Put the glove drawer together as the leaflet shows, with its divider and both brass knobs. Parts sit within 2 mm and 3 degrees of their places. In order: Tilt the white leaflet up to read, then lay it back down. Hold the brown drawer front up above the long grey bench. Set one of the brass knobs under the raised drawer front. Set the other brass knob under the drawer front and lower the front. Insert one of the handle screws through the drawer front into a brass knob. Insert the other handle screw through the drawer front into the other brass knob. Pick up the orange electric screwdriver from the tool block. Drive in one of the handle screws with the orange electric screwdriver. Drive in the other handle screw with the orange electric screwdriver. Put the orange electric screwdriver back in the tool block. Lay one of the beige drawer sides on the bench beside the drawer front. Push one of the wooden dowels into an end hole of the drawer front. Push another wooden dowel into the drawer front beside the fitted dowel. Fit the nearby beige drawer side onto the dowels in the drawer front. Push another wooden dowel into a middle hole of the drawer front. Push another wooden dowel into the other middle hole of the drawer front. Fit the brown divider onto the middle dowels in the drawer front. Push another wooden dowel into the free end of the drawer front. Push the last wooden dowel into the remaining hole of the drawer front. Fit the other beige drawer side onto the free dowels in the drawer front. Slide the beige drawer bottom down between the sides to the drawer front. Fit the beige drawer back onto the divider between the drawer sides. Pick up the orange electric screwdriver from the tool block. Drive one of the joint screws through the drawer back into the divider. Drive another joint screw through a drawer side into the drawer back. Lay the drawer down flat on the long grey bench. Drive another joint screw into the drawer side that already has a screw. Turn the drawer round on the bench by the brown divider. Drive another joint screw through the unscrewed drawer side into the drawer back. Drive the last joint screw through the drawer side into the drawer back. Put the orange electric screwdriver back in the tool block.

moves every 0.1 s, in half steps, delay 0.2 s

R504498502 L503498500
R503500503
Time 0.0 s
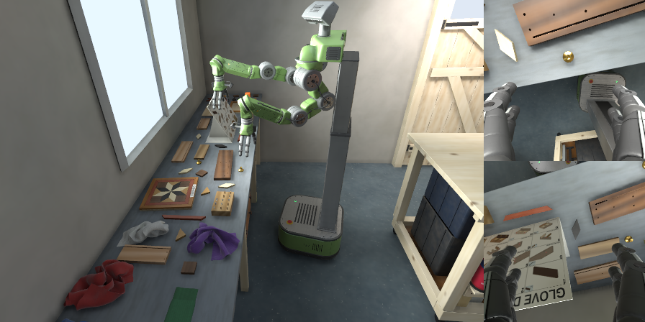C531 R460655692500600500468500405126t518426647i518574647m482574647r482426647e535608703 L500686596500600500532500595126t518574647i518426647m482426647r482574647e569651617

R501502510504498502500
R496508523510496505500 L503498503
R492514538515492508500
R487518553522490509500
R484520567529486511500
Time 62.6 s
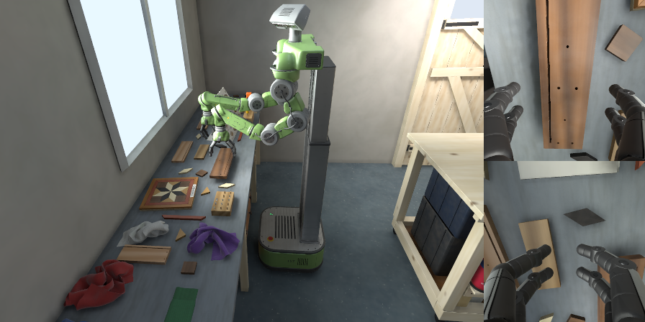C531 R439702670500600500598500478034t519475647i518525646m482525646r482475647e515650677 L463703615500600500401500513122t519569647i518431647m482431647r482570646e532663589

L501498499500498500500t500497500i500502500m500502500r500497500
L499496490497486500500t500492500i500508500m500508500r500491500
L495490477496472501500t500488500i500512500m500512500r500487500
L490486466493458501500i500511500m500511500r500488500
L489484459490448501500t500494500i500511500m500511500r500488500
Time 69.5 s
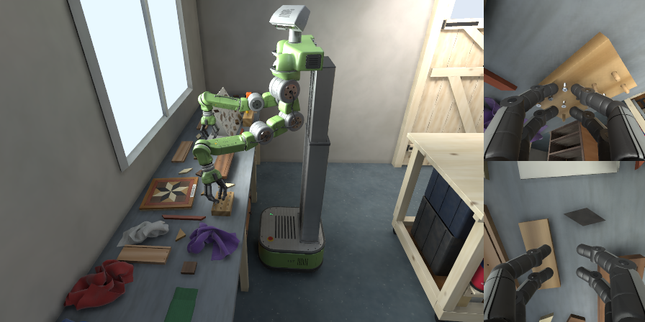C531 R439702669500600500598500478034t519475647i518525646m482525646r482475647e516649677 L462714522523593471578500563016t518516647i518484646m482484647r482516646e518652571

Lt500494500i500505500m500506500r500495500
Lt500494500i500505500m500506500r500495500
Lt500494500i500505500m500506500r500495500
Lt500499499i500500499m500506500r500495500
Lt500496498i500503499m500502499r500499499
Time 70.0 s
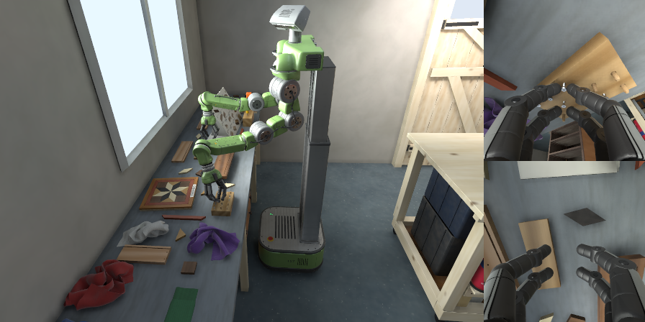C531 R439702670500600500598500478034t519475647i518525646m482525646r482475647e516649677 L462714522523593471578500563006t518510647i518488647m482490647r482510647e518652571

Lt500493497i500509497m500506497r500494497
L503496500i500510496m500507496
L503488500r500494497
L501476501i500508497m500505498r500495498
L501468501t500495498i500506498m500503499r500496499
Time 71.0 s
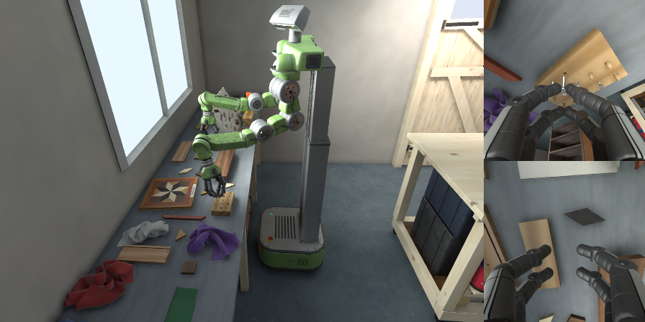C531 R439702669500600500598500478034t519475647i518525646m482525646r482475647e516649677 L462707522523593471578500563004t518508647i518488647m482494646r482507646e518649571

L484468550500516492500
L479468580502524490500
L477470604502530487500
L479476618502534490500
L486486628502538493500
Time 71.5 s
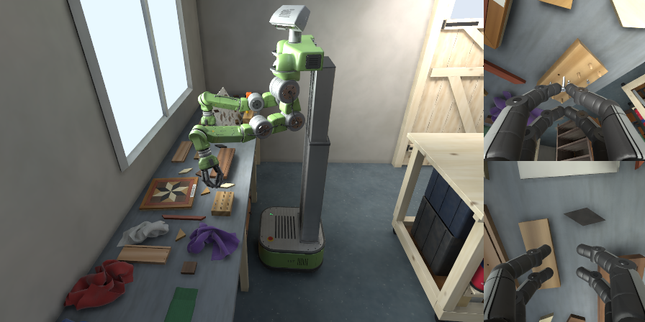C531 R439702669500600500598500478034t519475647i518525646m482525646r482475647e516649677 L459698532525592469584496554004t518508647i518488647m482494646r482507646e517645574

L497494632501542499500
L506498632503546506500t500494498i500508497m500505498r500495498
L514504629505546509500t500493497m500506497r500495497
L523510627507544510500i500509496r500494497
L523518615505538509500
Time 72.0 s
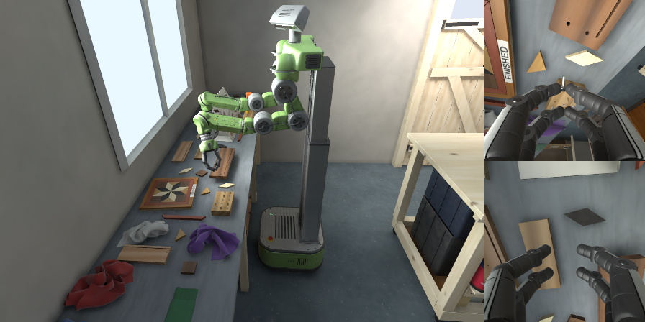C531 R439702670500600500598500478034t519475647i518525646m482525646r482475647e516649677 L455695564515591461597493521004t518508647i518488647m482494646r482507646e523645584

L520526597504532507500
L513532570504524504500i500509497
L509538538503514503500
L505530514
L503516503t500496498i500507497m500504498r500497498
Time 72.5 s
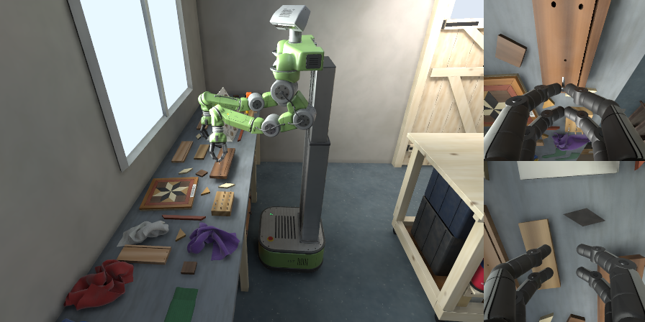C531 R439702670500600500598500478034t519475647i518525646m482525646r482475647e515649677 L459700591496593462599500489003t518508647i518488647m482494646r482507646e533651588

hold
hold
Lt500495498r500496499
hold
hold
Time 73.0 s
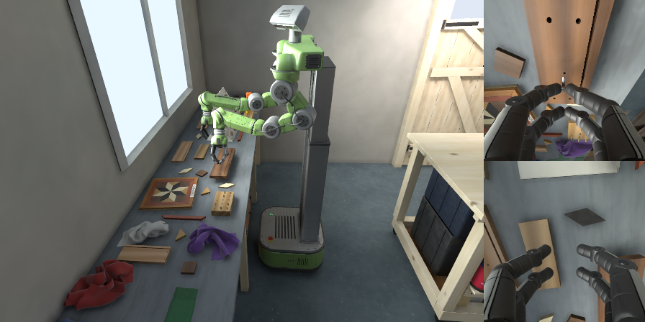C531 R439702670500600500598500478034t519475647i518525646m482525646r482475647e515649677 L459704593495593463599500487004t518508647i518488647m482495646r482507645e534653588

hold
hold
L501504499
L501510499
Re497498500 L501512499e497518500
L501512499
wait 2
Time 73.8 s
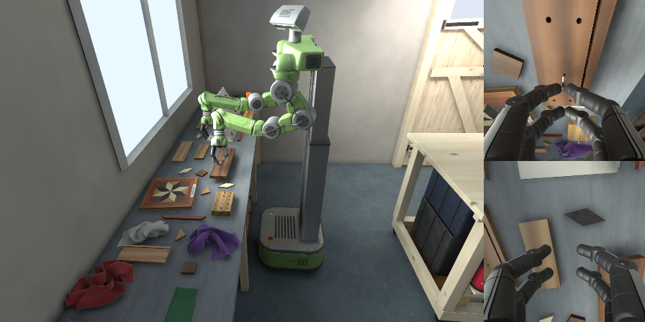C531 R439701670500600500598500478034t519475647i518525646m482525646r482475647e515649677 L459706593495593463599500487004t518508647i518488647m482494646r482507646e534654588

hold
L504500502
hold
hold
L501498501
hold
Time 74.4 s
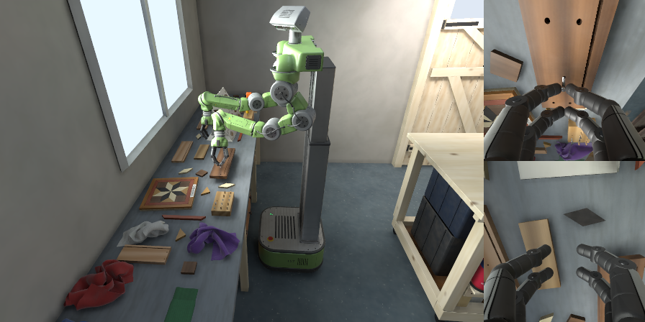C531 R439702670500600500598500478034t519475647i518525646m482525646r482475647e516649677 L459707593495593463599500487004t518508647i518488647m482494646r482507646e534656588

hold
hold
L501498499
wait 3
L503502500
L503504500
L501506499
L501506499
L503506500
hold
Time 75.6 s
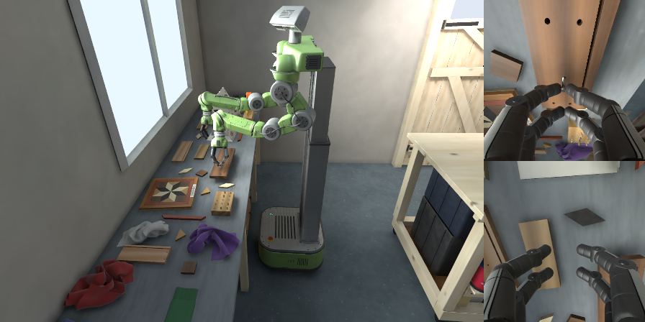C531 R439702670500600500598500478034t519475647i518525646m482525646r482475647e516649677 L459708593495593463599501487004t518508647i518489646m482494646r482507646e534656588

Lt500497499i500503500
hold
hold
R505494487500514500500 L501474501i500503499
R508490473500530500500 L500450497t500499499i500502499m500502499r500498499
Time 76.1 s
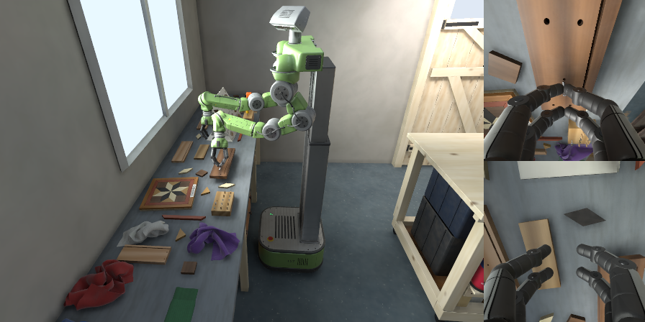C531 R439702670500600500598500478034t519475647i518525646m482525646r482475647e516649677 L459708593495593463599500487000t518505646i518492646m482494646r482507646e534656588

R511486462500544500500 L492444483503496497500t500505500i500497500m500496500r500503500
R514486457500554500500 L483456464506488495500t500510500i500493500m500491500r500508500
R514486451500558500500 L465472434510480493500t500509501i500492501m500491501r500508501
R514486451500558500500 L450488409513472491500m500493501
R513488449500560500500 L445496392517468489500t500502500
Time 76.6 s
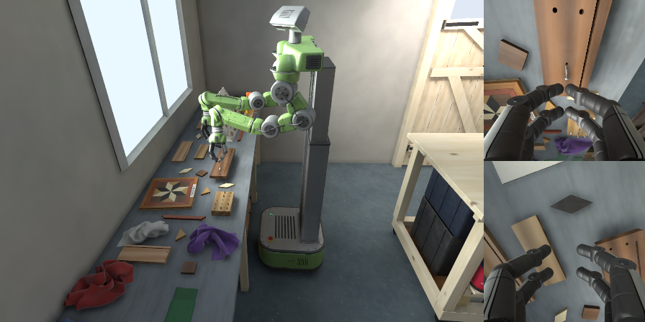C531 R441699663500600500587500451034t519475647i518525646m482525646r482475647e517647675 L457699589498594465600499491004t518510646i518490646m482491646r482510646e532651588

R513490449500560500500 L450498385520466492500i500499500
R516492450500560500500 L464500377523466501500
R517494451500560500500 L480500376522466509500
R517496451500560500500 L497510385521470516500
R517496451500558500500 L506520401518474519500
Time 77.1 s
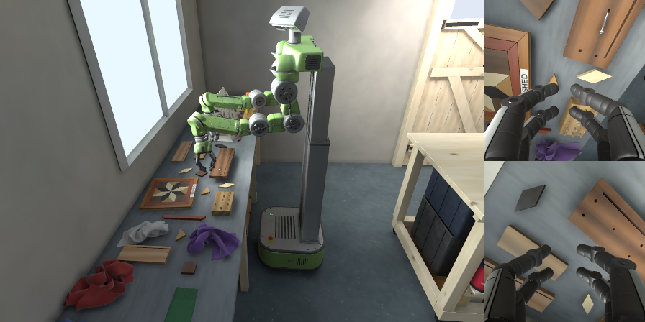C531 R444697649500600501550501414034t519475647i518525646m482525646r482475647e519642670 L445698563512598483598491518015t518515646i518484647m482484647r482515647e514646580

R516498452500558500500 L509524425514480517500
R514500454500560500500 L507520449509486513500
R514500454499560501500 L504512475504492507500
R516500452499560501500 L502504493
R516500452497560500500
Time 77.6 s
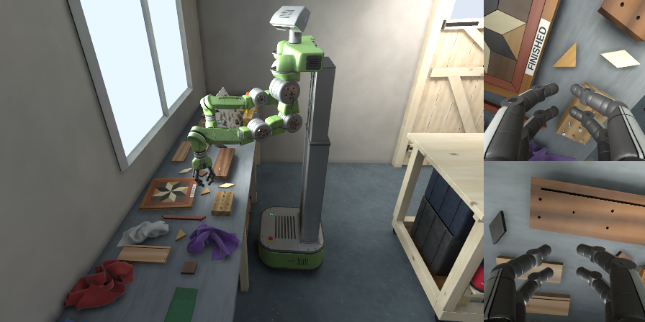C531 R448696636500600502499502400034t519475647i518525646m482525646r482475647e519638665 L445702540501600500593499538015t518516646i518484646m482484647r482515647e515648570

R517498454499560499500
R516498452500560500500
R516498452500560500500
R516498452499560501500
R517498454499558501500e500490489 Le496532498
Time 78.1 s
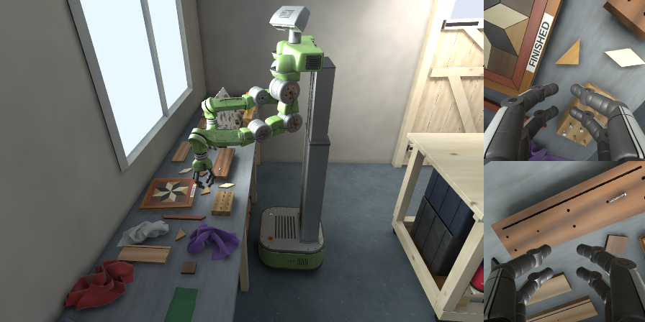C531 R451697624501600501448501415034t519475647i518525646m482525646r482475647e519634660 L445703538500600500592500539015t518516646i518484646m482484647r482515647e515649569

R518498452499560501500
R516498452500560500500
R516498452500560500500
R517498454499558501500
R517500457499556501500
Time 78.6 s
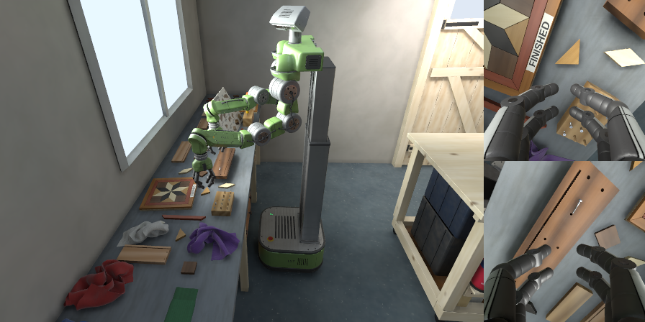C531 R455696611501600501411501454034t519475647i518525646m482525646r482475647e518632654 L445703538500600500592500539015t518516646i518484646m482484647r482515647e515653569

R515500458499552501500
R512498466500542500500
R511498476500532500500
R506498489499518501500
Re497548497
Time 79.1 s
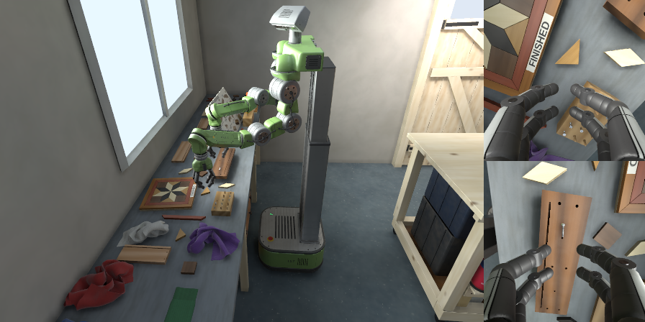C531 R458697599500600501400500499034t519475647i518525646m482525646r482475647e518631648 L445703538500600500592500539015t518516646i518484646m482484647r482515647e515653569

Re496546498
Re496546496
Re494546497
R503500500
Rt500498501i500503501m500503501r500497501
